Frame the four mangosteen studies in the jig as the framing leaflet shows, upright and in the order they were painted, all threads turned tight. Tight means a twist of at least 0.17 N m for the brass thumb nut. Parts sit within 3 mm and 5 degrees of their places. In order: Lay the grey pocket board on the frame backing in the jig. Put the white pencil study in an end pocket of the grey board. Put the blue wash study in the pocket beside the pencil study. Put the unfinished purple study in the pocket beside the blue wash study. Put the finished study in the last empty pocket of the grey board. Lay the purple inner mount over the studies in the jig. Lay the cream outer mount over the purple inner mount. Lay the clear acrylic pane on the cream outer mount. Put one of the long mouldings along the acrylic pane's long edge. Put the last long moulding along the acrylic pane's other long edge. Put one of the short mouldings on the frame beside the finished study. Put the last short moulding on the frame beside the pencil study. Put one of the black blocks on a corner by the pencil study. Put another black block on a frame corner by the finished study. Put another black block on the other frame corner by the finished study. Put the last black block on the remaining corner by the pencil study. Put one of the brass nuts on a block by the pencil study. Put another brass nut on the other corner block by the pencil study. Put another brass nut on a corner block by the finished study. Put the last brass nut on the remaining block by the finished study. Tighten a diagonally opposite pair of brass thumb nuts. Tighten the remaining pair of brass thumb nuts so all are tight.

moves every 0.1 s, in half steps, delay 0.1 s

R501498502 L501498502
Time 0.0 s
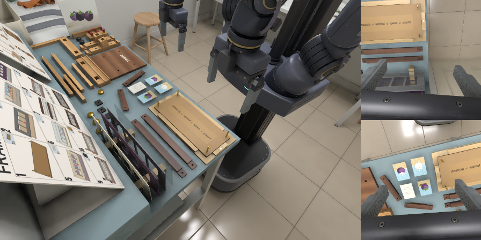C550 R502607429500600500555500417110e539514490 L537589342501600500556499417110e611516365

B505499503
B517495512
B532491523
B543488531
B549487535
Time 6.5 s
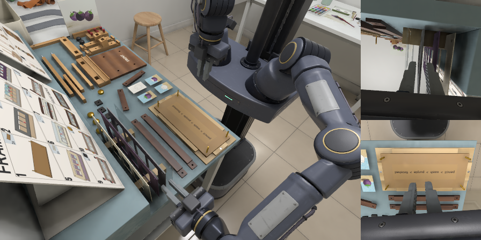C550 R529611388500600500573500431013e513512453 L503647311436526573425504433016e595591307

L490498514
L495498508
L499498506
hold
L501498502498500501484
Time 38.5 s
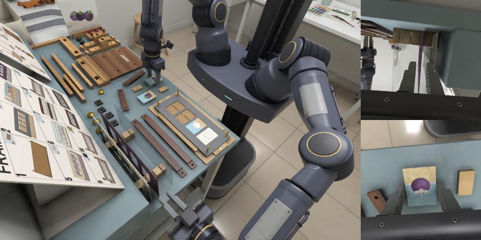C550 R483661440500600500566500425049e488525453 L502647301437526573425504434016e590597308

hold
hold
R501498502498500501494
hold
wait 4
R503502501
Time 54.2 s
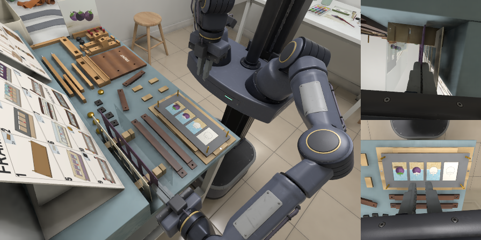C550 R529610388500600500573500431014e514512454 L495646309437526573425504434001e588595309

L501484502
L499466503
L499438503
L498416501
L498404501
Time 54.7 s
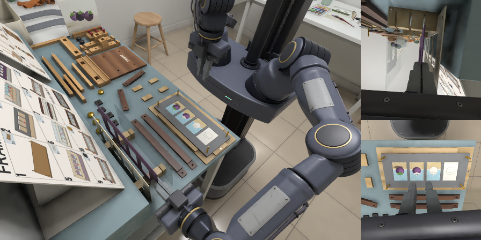C550 R529610388500600500573500431014e514512454 L495634308437526573425504434001e591587308

L498398501
L498400501
L500406504502500499500
L509424511507500493500
L519454519513500487500
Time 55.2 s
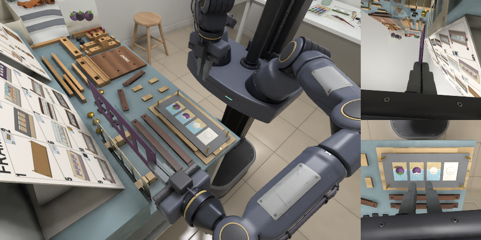C550 R529610388500600500573500431014e514512454 L496610309437526573426507434001e594572310

L531480528519500481500
L538500535523500476500
L539508537524500473500
L541508538525500472500
L541508538525502472500
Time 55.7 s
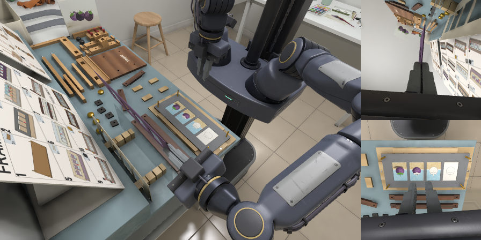C550 R529610388500600500573500431014e514512454 L505609317442524578431536437001e601566311

L541510538525502472500
L538510538525500472500e512484504
L539508537525500472500
L541508538525500472500
L541512538524502473500
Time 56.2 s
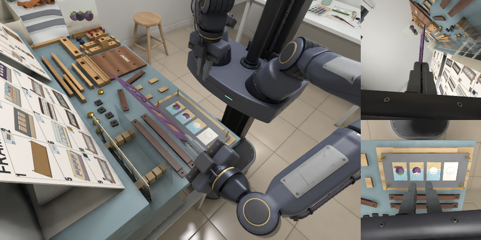C550 R529610388500600500573500431014e514511454 L516612327448519583445567450001e606561312

L542518540524502473500
L543528542525500472500
L545540542525500472500
L548550543525500472500
L548554543524500473500
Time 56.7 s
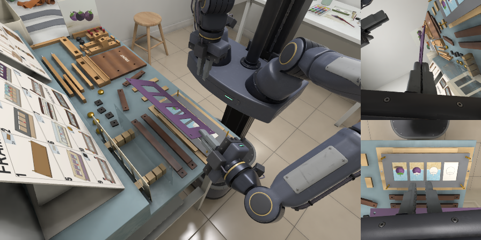C550 R529610388500600500573500431014e514511454 L528621337452512587466588469001e610562312

L548556546525502475500
L549558547525502472500
L548556546525500472500
L546556544524500473500
L544556541522500475500
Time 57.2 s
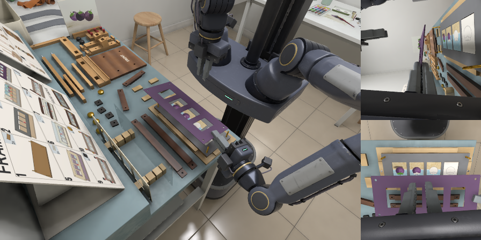C550 R529610388500600500573500431014e514511454 L541637349454503589490599491001e612571309

L534550531516502480500
L520544521510502489500
L509534511504500495500
L505522504
L502510503
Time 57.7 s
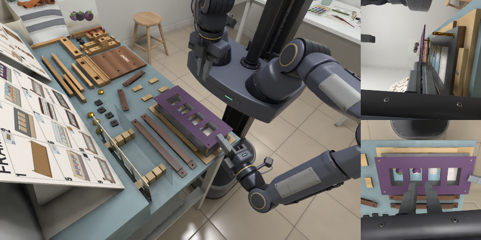C550 R529610388500600500573500431014e514511454 L546648354455500589500600500001e612580307

L499502503
hold
hold
L502498503
L504498502502502499500
L504500502
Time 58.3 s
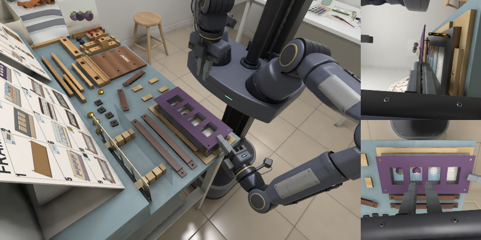C550 R529610388500600500573500431014e514511454 L547648354455500589500600500001e612580307

hold
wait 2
L499500503
L498502501
L498504501
L499504503
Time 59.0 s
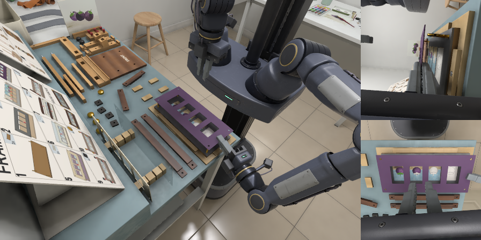C550 R529610388500600500573500431014e514511454 L547649354456500590500600501001e612581307

L499506503
L501508502
L501510502499500498500
L501512502495500496500
L500512504494500494500
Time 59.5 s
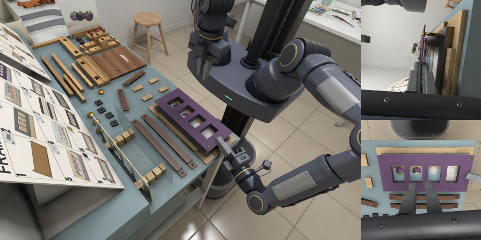C550 R529610388500600500573500431014e514511454 L547652354456501590501600500001e611583307

L500510504495500496500
hold
hold
hold
L501500502500500500512
hold
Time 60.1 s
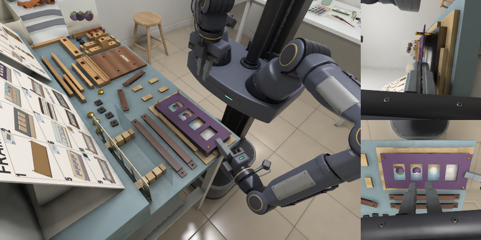C550 R529610388500600500573500431014e514511454 L547654354456504590504600497001e610582307

L499498503
hold
hold
hold
hold
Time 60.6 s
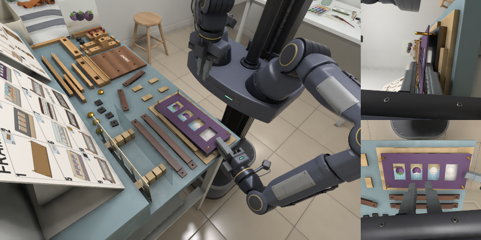C550 R529610388500600500573500431014e514511454 L547654354456504590504600497013e610582307

hold
L503498498
L507498493
L513498487
L520498483
L526496474
L532494464498500501500
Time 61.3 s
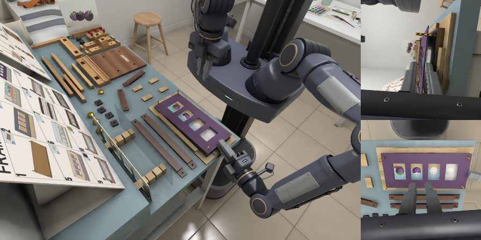C550 R529610388500600500573500431014e514511454 L550653350456504590504600497013e613582307

L525492456494500506500
L512492455490500511500
L489492455486500518500
L467492459478500525500
L457492461476502527500
